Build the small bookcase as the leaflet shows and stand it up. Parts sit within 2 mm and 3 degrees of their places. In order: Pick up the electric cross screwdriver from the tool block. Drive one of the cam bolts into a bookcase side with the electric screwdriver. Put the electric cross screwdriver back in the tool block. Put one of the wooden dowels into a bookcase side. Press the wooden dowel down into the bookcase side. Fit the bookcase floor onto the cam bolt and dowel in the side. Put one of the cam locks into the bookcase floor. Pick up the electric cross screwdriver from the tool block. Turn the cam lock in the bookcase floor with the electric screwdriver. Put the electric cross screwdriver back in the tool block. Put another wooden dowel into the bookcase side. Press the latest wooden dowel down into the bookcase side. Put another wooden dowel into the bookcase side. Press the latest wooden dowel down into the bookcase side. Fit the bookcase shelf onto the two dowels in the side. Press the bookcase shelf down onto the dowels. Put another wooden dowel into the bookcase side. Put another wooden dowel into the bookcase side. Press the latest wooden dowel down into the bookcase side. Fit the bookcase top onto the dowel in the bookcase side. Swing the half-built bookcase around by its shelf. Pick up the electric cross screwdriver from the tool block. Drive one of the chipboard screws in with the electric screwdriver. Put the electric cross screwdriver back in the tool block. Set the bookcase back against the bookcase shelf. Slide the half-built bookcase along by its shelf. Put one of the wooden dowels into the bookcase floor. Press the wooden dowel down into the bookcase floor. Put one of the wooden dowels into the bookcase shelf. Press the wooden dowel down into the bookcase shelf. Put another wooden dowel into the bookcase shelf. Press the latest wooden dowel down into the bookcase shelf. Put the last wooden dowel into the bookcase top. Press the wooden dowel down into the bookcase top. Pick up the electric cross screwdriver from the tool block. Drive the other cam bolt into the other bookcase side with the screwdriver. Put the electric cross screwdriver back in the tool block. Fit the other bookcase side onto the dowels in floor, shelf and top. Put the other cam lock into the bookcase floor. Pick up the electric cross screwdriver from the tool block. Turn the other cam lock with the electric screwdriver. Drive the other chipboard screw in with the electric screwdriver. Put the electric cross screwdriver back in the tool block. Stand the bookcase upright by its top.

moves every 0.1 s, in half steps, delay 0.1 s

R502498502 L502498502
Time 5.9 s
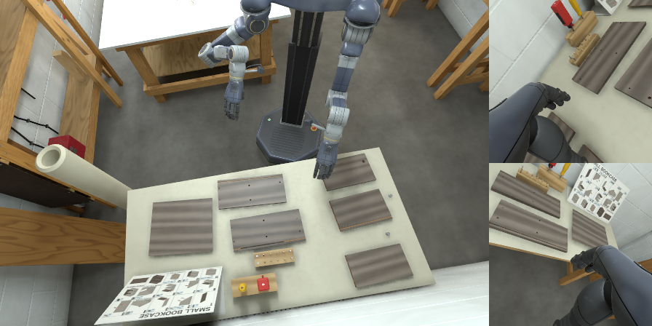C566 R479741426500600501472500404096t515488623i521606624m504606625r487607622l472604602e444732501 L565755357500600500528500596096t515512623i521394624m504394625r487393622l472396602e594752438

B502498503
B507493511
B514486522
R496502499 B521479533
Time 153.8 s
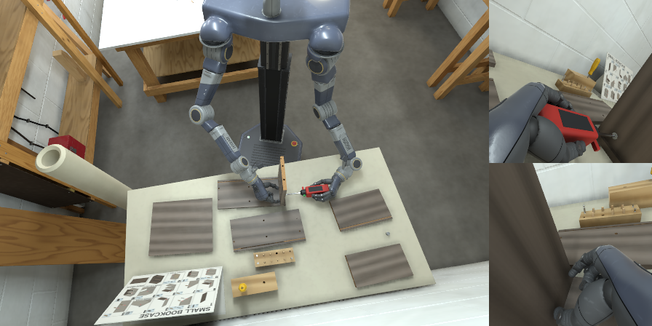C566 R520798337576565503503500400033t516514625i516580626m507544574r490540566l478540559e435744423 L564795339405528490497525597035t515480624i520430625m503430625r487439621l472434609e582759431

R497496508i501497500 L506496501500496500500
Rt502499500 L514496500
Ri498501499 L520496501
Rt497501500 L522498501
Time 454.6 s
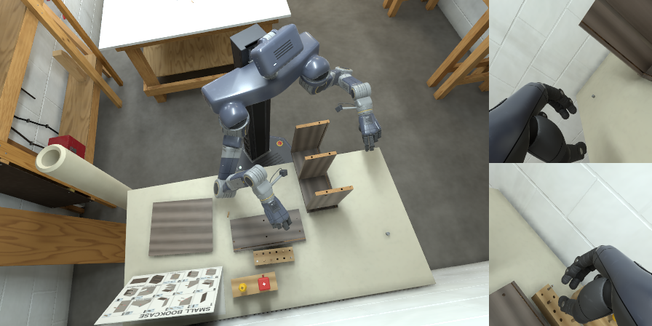C566 R523754297515596476550471418017t515531624i523562625m506563626r490540566l478539559e459777341 L623760382527586456504544590044t515482624i523424625m506424626r490460566l479461560e614771491

R498448502e503452494 L498448502e510450497
R498452502e501454496 L498452502e506454497
R498458502e500458500 L500458500e502458498
R498458500e500458500 L498456500e502458498
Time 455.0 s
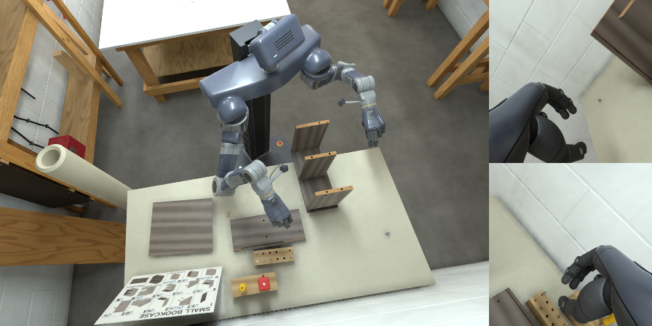C566 R522744297515596476550471418017t515531624i523562625m506563626r490540566l478539559e459766340 L623750382527586456504544590044t515482624i523424625m506424626r490460566l479461560e615761491

R498456500e502458500 L498456502e502458498
R498456502e502458500 L498458502e500458500
R500458502e500460500 L500458502e500460500
R500460502e500460502 L498460502e500460500
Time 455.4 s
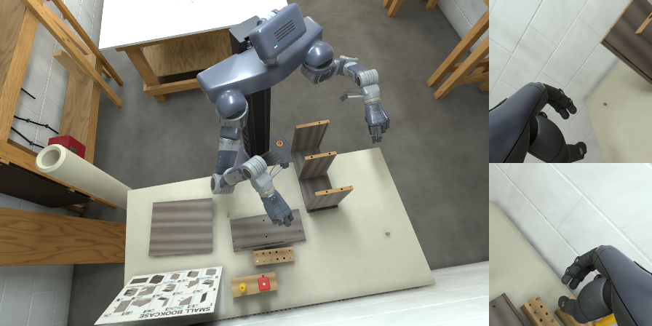C566 R523734297515596476550471419017t515531624i523562625m506563626r490540566l478539559e459757339 L623740382527586456504544590044t515482624i523424625m506424626r490460566l479461560e615752491

R498460500e500460502 L498460502e500460498
R498458502e500460500 L498458500e502460498
R498460502e500460500 L498458500e502460498
R498462502e500462502 L498460502e500462500
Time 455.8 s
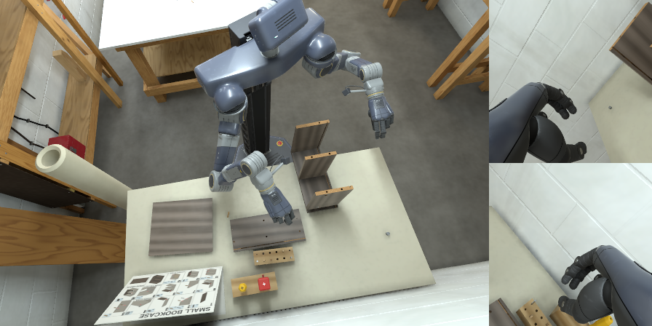C566 R523725297515596476550471419017t515531624i523562625m506563626r490540566l478539559e459748340 L623731382527586456504544590044t515482624i523424625m506424626r490460566l479461560e615743491

R498468500e499468506 L498468502e494466501
R498478502e499476508 L498480502e490476501
hold
hold
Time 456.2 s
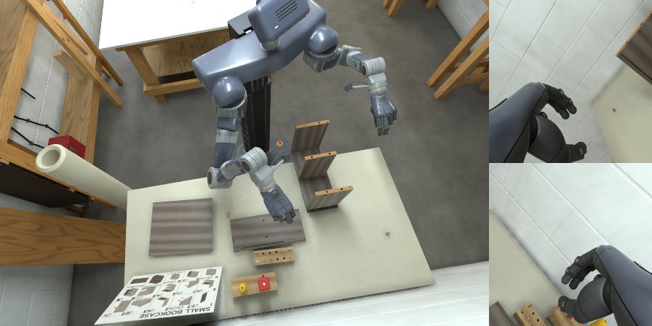C566 R523721297515596476550471419017t515531624i523562625m506563626r490540566l478539559e459743341 L623727382527586456504544590044t515482624i523424625m506424626r490460566l479461560e614738492

R498498500
hold
L498496502
B500499499
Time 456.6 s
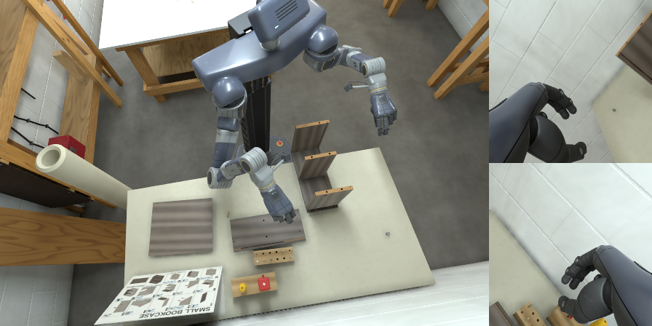C566 R523721297515596476550471419017t515531624i523562625m506563626r490540566l478539559e459743341 L623727382527586456504544590044t515482624i523424625m506424626r490460566l479461560e614738492

B498494494
B495486485
B491476475
B487466465
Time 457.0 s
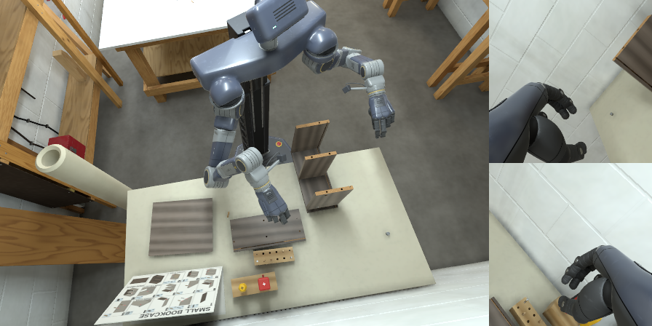C566 R512721295513596475547471417017t515531624i523562625m506563626r490540566l478539559e449743342 L616727376525586455508544589044t515482624i523424625m506424626r490460566l479461560e610738486

B483457457
B480451450
B478446444
B477442440
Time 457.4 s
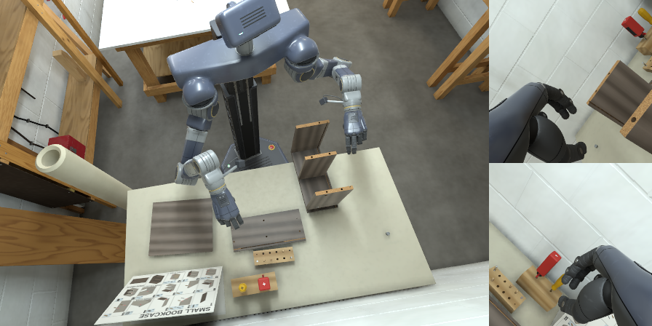C566 R466721293510596473534471410017t515531624i523562625m506563626r490540566l478539559e412743349 L581727358518586452522544587044t515482624i523424625m506424626r490460566l479461560e593738467

B475439437
B474439436
L496498503 B475439436
B476441438
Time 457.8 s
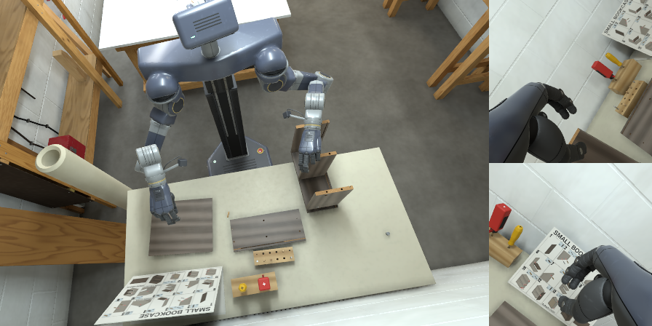C566 R409721301505596472516471406017t515531624i523562625m506563626r490540566l478539559e367743366 L535727342509586449538544581044t515482624i523424625m506424626r490460566l479461560e568738447

B477444442
B479450448
B483456455
B486464462
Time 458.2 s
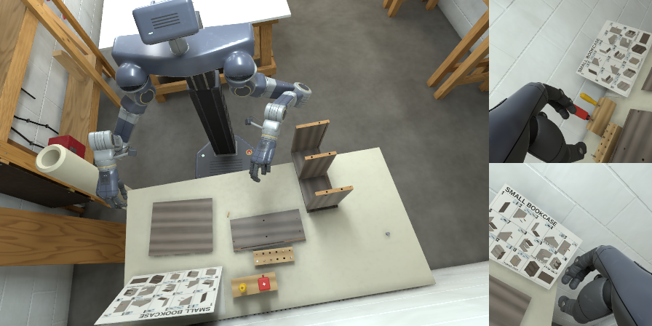C566 R363721316501596471500471404017t515531624i523562625m506563626r490540566l478539559e333743387 L493727336501586449551544574044t515482624i523424625m506424626r490460566l479461560e544738434

B490472471
B493482481
B497491491
hold
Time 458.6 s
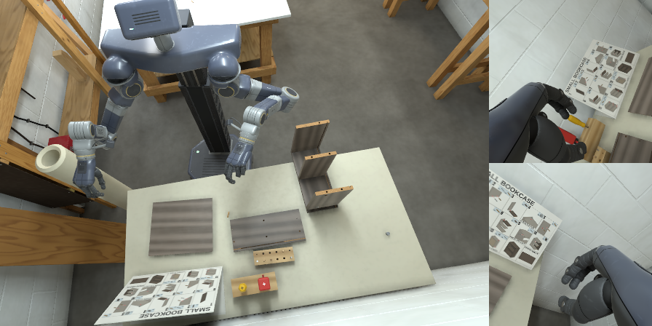C566 R346721324499596471494471404017t515531624i523562625m506563626r490540566l478539559e321743396 L477727336497586449555544571044t515482624i523424625m506424626r490460566l479461560e534738430

hold
hold
hold
hold
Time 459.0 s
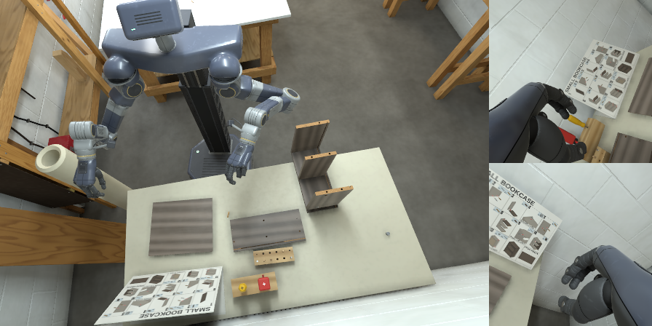C566 R348721323498596471494471404017t515531624i523562625m506563626r490540566l478539559e321743396 L479727335497586449555544571044t515482624i523424625m506424626r490460566l479461560e534738430

R503524496502492502500 L474518505
R516552484506482503500 L452540506
R523574475508474503500 L436556506
R525586473508468503500 L426564508498498500500
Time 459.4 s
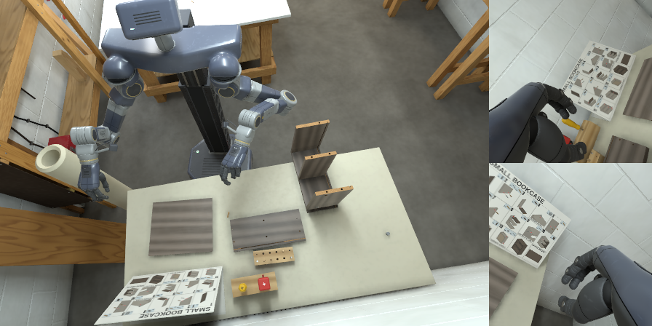C566 R350731320500597475506475403017t515531624i523562625m506563626r490540566l478539559e323748399 L470735336497586449555544571044t515482624i523424625m506424626r490460566l479461560e529745429

R527592472508468503500 L422570506497494504500
R527590472508468503500 L424570502495490507500e414570522
R527586474509468505500 L429568497493484507500e433548525
R525584474509470505500 L433568497491482509500e457526522
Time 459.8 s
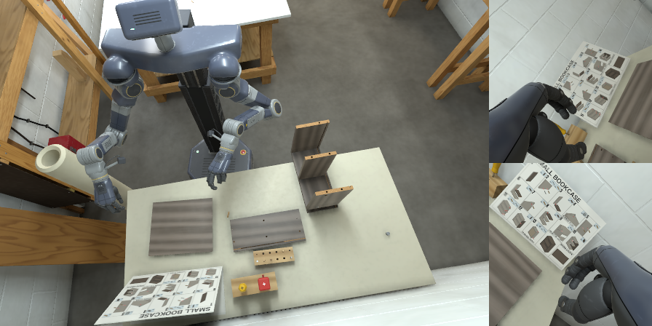C566 R356751314502599483531483406017t515531624i523562625m506563626r490540566l478539559e328754403 L453750336497584446547549573044t515482624i523424625m506424626r490460566l479461560e513759433

R525582474508472503500 L433568499489482512500e470516516
R527578474508472503500 L434566503489482512500e473516506
R527580472506470503500 L430566505487480512500e473516492
R527586472508468503500 L426570506488478514500e470518474
